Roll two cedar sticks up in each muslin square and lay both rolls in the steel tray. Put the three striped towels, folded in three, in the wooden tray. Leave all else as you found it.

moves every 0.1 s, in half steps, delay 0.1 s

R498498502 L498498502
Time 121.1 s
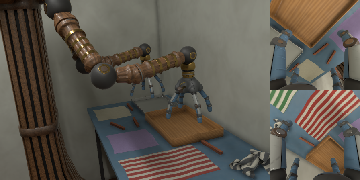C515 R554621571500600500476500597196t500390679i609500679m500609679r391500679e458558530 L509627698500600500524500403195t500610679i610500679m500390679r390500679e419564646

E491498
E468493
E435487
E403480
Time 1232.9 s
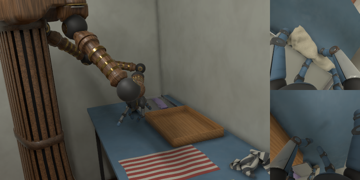C515 R485660666487597520430476567025t500478679i646500657m500522679r354500658e482581549 L479668773466594491408465481031t500524679i616500677m500473679r384500677e402572775

L519498505
L521500506
L521504506m501514493
L521506506501500498500
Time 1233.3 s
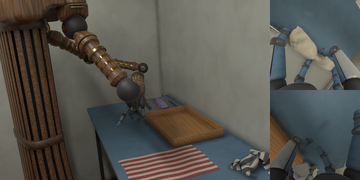C515 R485660666487597520430476567025t500478679i646500657m500522679r354500658e482581549 L484668774466594491408465481031t500524679i616500677m499473679r384500677e408570772

L521506506
L518508507
L512508504m501513494
L509508502
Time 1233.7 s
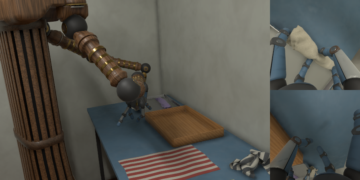C515 R485660666487597520430476567025t500478679i646500657m500522679r354500658e482581549 L488669776466594492408465481031t500527680i616500677m499476677r384500677e414568767

Lt500487494
hold
hold
hold
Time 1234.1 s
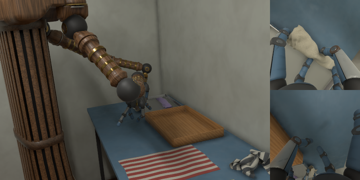C515 R485660666487597520430476567025t500478679i646500657m500522679r354500658e482581549 L489669776467594492408466481030t500528681i616500677m500478676r384500677e415567767

hold
hold
hold
hold
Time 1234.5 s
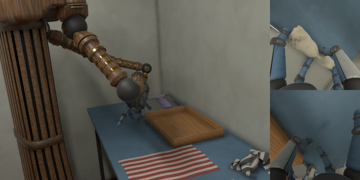C515 R485660666487597520430476567025t500478679i646500657m500522679r354500658e482581549 L489669776467594492408466481030t500528681i616500677m500478676r384500677e415567767

hold
hold
hold
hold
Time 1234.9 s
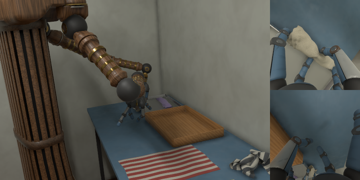C515 R485660666487597520430476567025t500478679i646500657m500522679r354500658e482581549 L489669776467594492408466481030t500528681i616500677m500478676r384500677e415567767

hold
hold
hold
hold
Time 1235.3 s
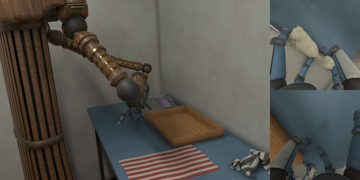C515 R485660666487597520430476567025t500478679i646500657m500522679r354500658e482581549 L489669776467594492408466481030t500528681i616500677m500478676r384500677e415567767

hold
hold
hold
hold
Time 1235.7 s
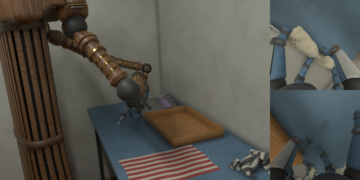C515 R485660666487597520430476567025t500478679i646500657m500522679r354500658e482581549 L489669776467594492408466481030t500528681i616500677m500478676r384500677e415567767

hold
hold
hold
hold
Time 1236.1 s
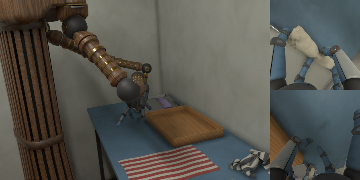C515 R485660666487597520430476567025t500478679i646500657m500522679r354500658e482581549 L489669776467594492408466480030t500528681i616500677m500478676r384500677e415567767

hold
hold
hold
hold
L496504499
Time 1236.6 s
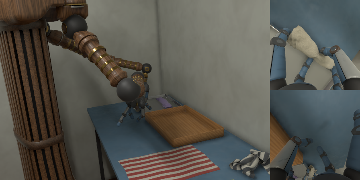C515 R485660666487597520430476567025t500478679i646500657m500522679r354500658e482581549 L489669776467594492408466480030t500528681i616500677m500478676r384500677e415567767

hold
hold
hold
hold
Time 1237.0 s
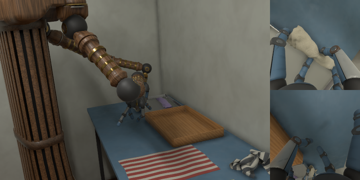C515 R485660666487597520430476567025t500478679i646500657m500522679r354500658e482581549 L489669776467594492408466480030t500528681i616500677m500478676r384500677e415567766

hold
hold
hold
hold
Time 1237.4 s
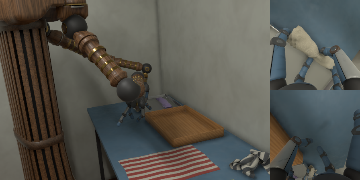C515 R485660666487597520430476567025t500478679i646500657m500522679r354500658e482581549 L489669776467594492408466480030t500528681i616500677m500478676r384500677e415567766

hold
hold
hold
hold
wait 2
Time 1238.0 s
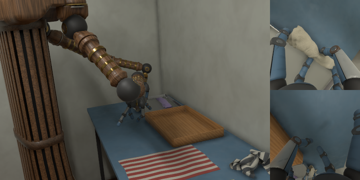C515 R485660666487597520430476567025t500478679i646500657m500522679r354500658e482581549 L489669776467594492408466480030t500528681i616500677m500478676r384500677e415567766

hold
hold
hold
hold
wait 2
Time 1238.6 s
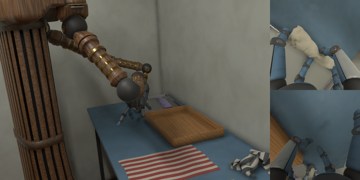C515 R485660666487597520430476567025t500478679i646500657m500522679r354500658e482581549 L489669776467594492408466480030t500528681i616500677m500478676r384500677e415567766

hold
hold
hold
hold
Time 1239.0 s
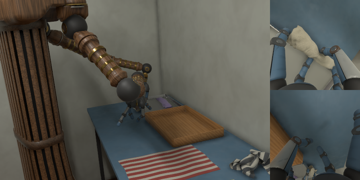C515 R485660666487597520430476567025t500478679i646500657m500522679r354500658e482581549 L489669776467594492408466480030t500528681i616500677m500478676r384500677e415567766

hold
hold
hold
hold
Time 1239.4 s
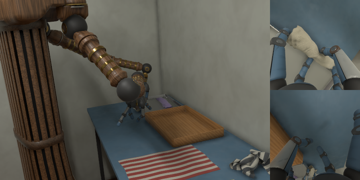C515 R485660666487597520430476567025t500478679i646500657m500522679r354500658e482581549 L489669776467594492408466480030t500528681i616500677m500478676r384500677e415567766

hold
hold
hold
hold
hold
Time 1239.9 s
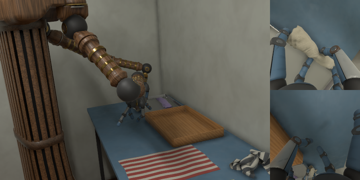C515 R485660666487597520430476567025t500478679i646500657m500522679r354500658e482581549 L489669776467594492408466480030t500528681i616500677m500478676r384500677e415567766

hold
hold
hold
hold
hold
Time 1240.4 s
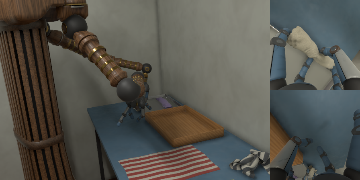C515 R485660666487597520430476567025t500478679i646500657m500522679r354500658e482581549 L489669776467594492408466480030t500528681i616500677m500478676r384500677e415567766

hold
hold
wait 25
L494498498
L494494498
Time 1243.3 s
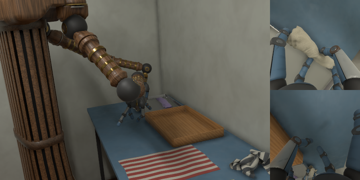C515 R485660666487597520430476567025t500478679i646500657m500522679r354500658e482581549 L489669776467594492408466480031t500527680i616500677m499477677r384500677e415567767

L496486499
L497480500
L505484504501500498500
L512490504500500497500
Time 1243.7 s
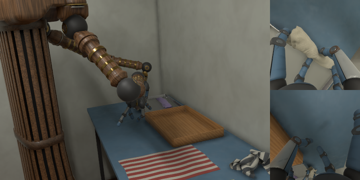C515 R485660666487597520430476567025t500478679i646500657m500522679r354500658e482581549 L490667776467594492408466480031t500526680i616500677m500475678r384500677e414567768

L517494504500500497500
L517496504
L516498505501500496500
L516498505
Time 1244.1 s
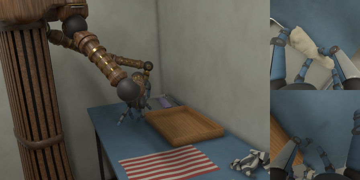C515 R485660666487597520430476567025t500478679i646500657m500522679r354500658e482581549 L495666777469595492407468480031t500525680i616500677m500475678r384500677e419564765

L515500504502500494500
L516502503503500493500
L515502504502500491500
L515502504502500491500
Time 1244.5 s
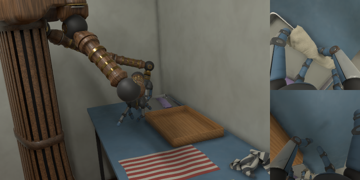C515 R485660666487597520430476567025t500478679i646500657m500522679r354500658e482581549 L499667778473596493406473480031t500525680i616500677m500475678r384500677e421563763

L513506506503500490500
L515506504503500490500
L513506506503500490500
L512508504503500490500
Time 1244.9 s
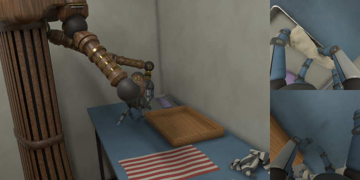C515 R485660666487597520430476567025t500478679i646500657m500522679r354500658e482581549 L504669780480598495404480479031t500525680i616500677m500475678r384500677e421564763

L509506502502500491500
L504504501501500493500e508494499
Le510492498
hold
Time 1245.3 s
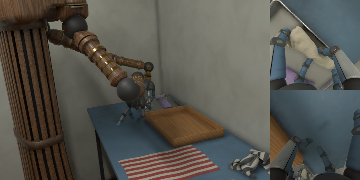C515 R485660666487597520430476567025t500478679i646500657m500522679r354500658e482581549 L506670780485599496403484479031t500525680i616500677m500475678r384500677e420564764

hold
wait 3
L496496499
hold
L496496499
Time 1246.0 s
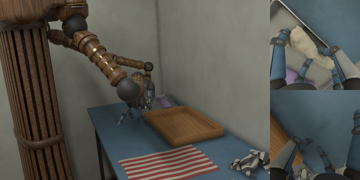C515 R485660666487597520430476567025t500478679i646500657m500522679r354500658e482581549 L506670780485599496403485479031t500525680i616500677m500475678r384500677e419564764

hold
hold
L497498500
L502500501500500497500
L504502501502500494500
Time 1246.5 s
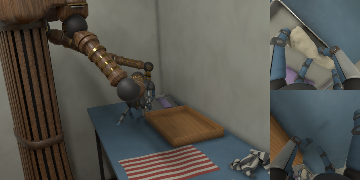C515 R485660666487597520430476567025t500478679i646500657m500522679r354500658e482581549 L506670780486599496403485479031t500525680i616500677m500475678r384500677e420564764

L507504501503500493500
L507504503502500491500
L507504503502500491500
L507504503502500491500
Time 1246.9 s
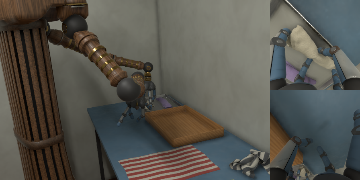C515 R485660666487597520430476567025t500478679i646500657m500522679r354500658e482581549 L509672781491600498403491479031t500525680i616500677m500475678r384500677e418565765

L509504502502500491500
L509502502501500493500
L509502502502500491500
L509502502502500491500
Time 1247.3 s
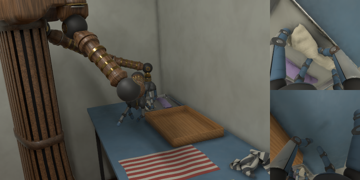C515 R485660666487597520430476567025t500478679i646500657m500522679r354500658e482581549 L512673781497600499402497479031t500525680i616500677m500475678r384500677e417566765

L507502503502500494500
L507500503
L504500501
hold
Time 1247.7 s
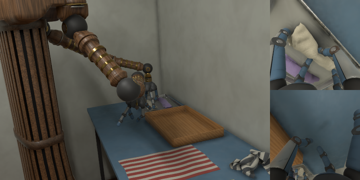C515 R485660666487597520430476567025t500478679i646500657m500522679r354500658e482581549 L515674782499600500402500479031t500525680i616500677m500475678r384500677e418566764

L497498500
hold
hold
hold
Lt500496496i508500496m500505496r492500497
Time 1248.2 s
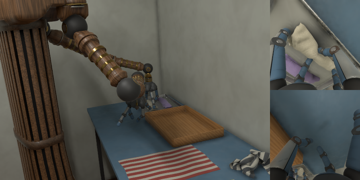C515 R485660666487597520430476567025t500478679i646500657m500522679r354500658e482581549 L515674782500600500402500479031t500525680i616500677m500475678r384500677e418566764

Lt500509499i517500491m500491500r483500491
Lt500512499i526500484m500482501r478500487
Lt500516500i519500487m500480501r484500489
Lt500512501i513500489m500488501r487500490
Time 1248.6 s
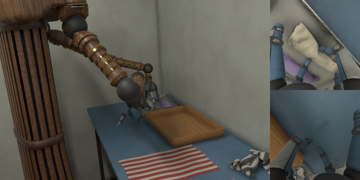C515 R485660666487597520430476567025t500478679i646500657m500522679r354500658e482581549 L515674782500600500402500479063t500540678i641500662m500457678r361500664e418566764

Lr495500496
hold
Lt500501500i502500499r496500496
hold
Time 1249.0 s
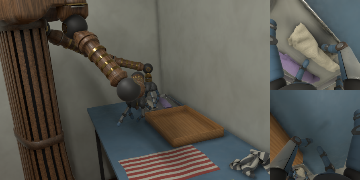C515 R485660666487597520430476567025t500478679i646500657m500522679r354500658e482581549 L515674782500600500402500479069t500545679i646500657m500455679r356500660e418566764

hold
hold
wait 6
L496492499
L494486501
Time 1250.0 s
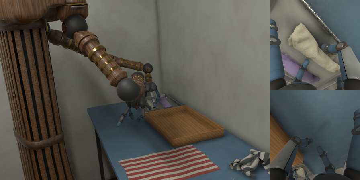C515 R485660666487597520430476567025t500478679i646500657m500522679r354500658e482581549 L515674782500600500402500479070t500545679i646500657m500455679r354500657e418566764

L494480501
L496476499
L496474499
L494472501
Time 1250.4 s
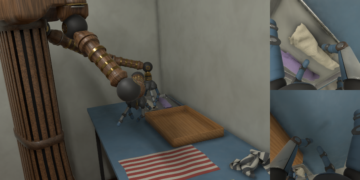C515 R485660666487597520430476567025t500478679i646500657m500522679r354500658e482581549 L514670782500600500402500479070t500545679i646500657m500455679r354500657e416565767

L494472501
L494474498
L491476498498500499500
L490476497500500497500
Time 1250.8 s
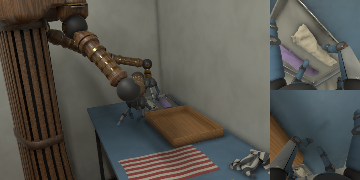C515 R485660666487597520430476567025t500478679i646500657m500522679r354500658e482581549 L514664782500600501402500479070t500545679i646500657m500455679r354500657e413565771

L490476497
L488474498500500497500e491492518
L490474500
L490476500
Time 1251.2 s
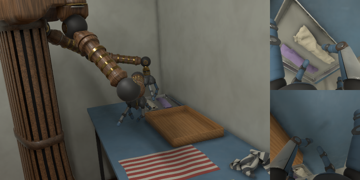C515 R485660666487597520430476567025t500478679i646500657m500522679r354500658e482581549 L512658782502600501402503479070t500545679i646500657m500455679r354500657e408564776

L491480498500500497500
L494486498
L496494499
L497496500
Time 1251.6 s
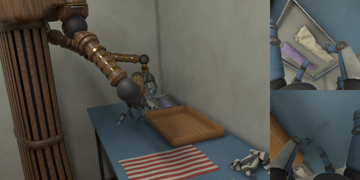C515 R485660666487597520430476567025t500478679i646500657m500522679r354500658e482581549 L511655781504600501402504479070t500545679i646500657m500455679r354500657e406564778

hold
hold
hold
B499495496
B497487489
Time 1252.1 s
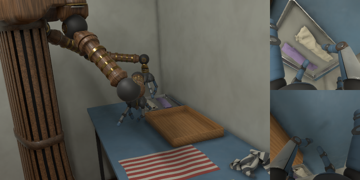C515 R485660666487597520430476567025t500478679i646500657m500522679r354500658e482581548 L512655781504600501402504479070t500545679i646500658m500455679r354500657e407564777

B495478482
B493469476
B491461469
B489454464
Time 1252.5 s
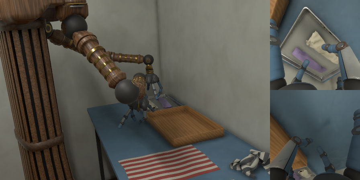C515 R491660648488597521434477572025t500478679i646500657m500522679r354500658e480581527 L525655761504600500401504485070t500545679i646500658m500455679r354500657e422564761

B488450460
B487447457
B486445455
B485443454
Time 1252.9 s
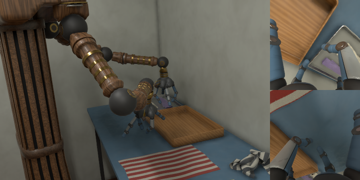C515 R500660610491597522444476579025t500478679i646500657m500522679r354500658e473581490 L548655718504600500400504498070t500545679i646500658m500455679r354500657e447564730

B486444454
B487447456
B488451460
B489456464
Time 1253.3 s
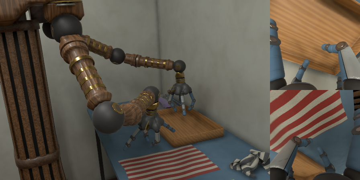C515 R504661568494597524456476586025t500478679i646500657m500522679r354500658e462581455 L567655668503600500401503512070t500545679i646500658m500455679r354500657e468564696

B491462469
B493470476
B495478483
B497487489
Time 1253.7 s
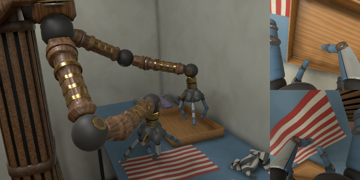C515 R504660540496597524464476590025t500478679i646500657m500522679r354500658e453581435 L575655634503600500402503521070t500545679i646500658m500455679r354500657e478564675

hold
hold
B500500500
L496498499500500500500
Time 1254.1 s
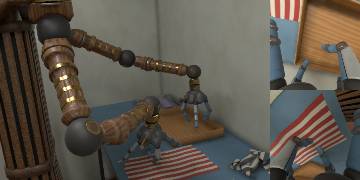C515 R503660539497597524464476590025t500478679i646500657m500522679r354500658e452581433 L576655632503600499402504521070t500545679i646500658m500455679r354500657e479564673

L498496493
hold
hold
L495498503t500499500
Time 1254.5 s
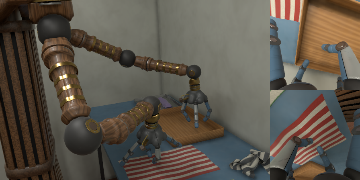C515 R503660537497597524465476590025t500478679i646500657m500522679r354500658e451581432 L576655631503600500402503522070t500545679i646500658m500455679r354500657e479564672

R500498500499492498500t500495500m500506500 L487498501500498500500t500493500m500506500
R501498496497484497500t500493500m500507500 L479498495500496500500t500488500m500512500
R502498490495476495500 L470496488500492500500t500487500m500512500
R503500486495468495500 L463494483500490502500t500497499m500503499
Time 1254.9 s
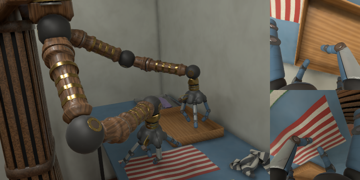C515 R504660537496597522456478587035t500472679i646500657m500527679r354500658e455578432 L573655630503600500402503519053t500535679i646500658m500463679r354500657e476566674

R504500484495466495500 L461494482500490502500t500491496i497500502m500512495r504500504
R503498486494466492500 L461496484500490502500t500497500i500499500m500504500r499500500
R503498486494466492500 L459496482499490504500t500495499i499500501m500507498r502500502
R503500486493466494500 L459496484499490504500t500490495i493500506m500515493r504500503e490508506
